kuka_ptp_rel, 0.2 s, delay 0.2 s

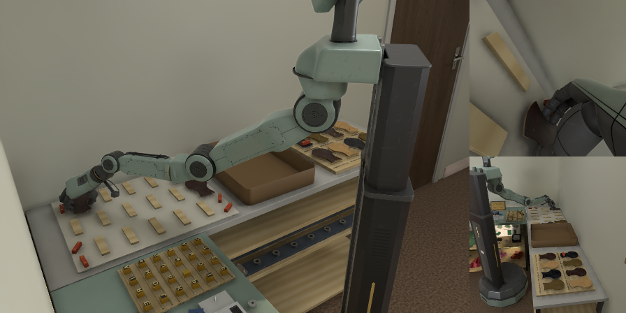R joints 4 52 37 11 -38 -56, 936 -50 30, 37 -37 -85, 80 60 9, 49, tips 18 21 148, 30 91 150, 8 88 150, -13 48 77. Torso joints 594. Base. Camera 47 1071 879, 22 -86 -45, -97 -23 -2

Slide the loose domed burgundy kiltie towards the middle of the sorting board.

PTP_REL {A1 -0.66, A2 -4.81, A3 9.57, A4 -0.91, A5 -4.71, A6 1.35}
GRIP(34.5)
